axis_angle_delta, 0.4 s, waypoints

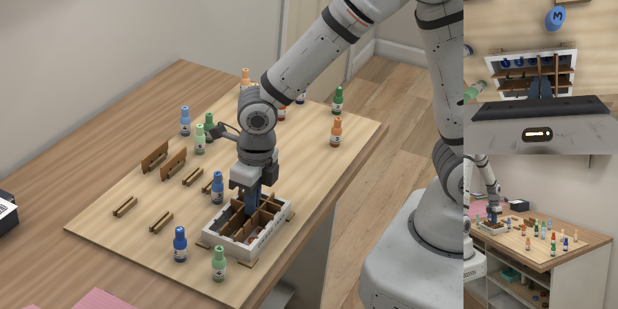R 397 211 54, -1 0 -100, 5 -100 0, 3. Camera -103 1093 894, 43 -69 -58, -84 -55 3

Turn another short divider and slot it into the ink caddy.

position: 0.0 0.0 -0.1; rotation: -0.17 0.98 -0.10 0.1; gripper: 1.8
